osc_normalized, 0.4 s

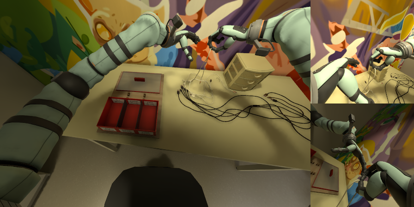R 607 -204 299, 24 42 -87, 52 70 48, 0, tips 14 34 91, 16 43 92, 6 38 52. L 587 -143 301, -26 -78 -57, -94 35 -5, 81, tips 13 24 95, 18 -102 96, 4 -103 97. Base. Head 2 44. Camera 188 1 532, 55 2 -84, 3 -100 -1

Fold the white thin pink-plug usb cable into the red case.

[-0.153, 0.083, 0.426, 0.218, 0.082, -0.107, 1.00, 0.000, 0.000, 0.000, 0.000, 0.000, 0.000, 0.000, 0.000, 0.000, 0.000, 0.000, 0.000, 0.000, 0.000, 0.000, -1.00, 0.000, 0.000, 0.000, 0.000, 0.000, 0.000, 0.000, 0.000, 0.000, 0.000, 0.000, 0.000, 0.000, 0.000]
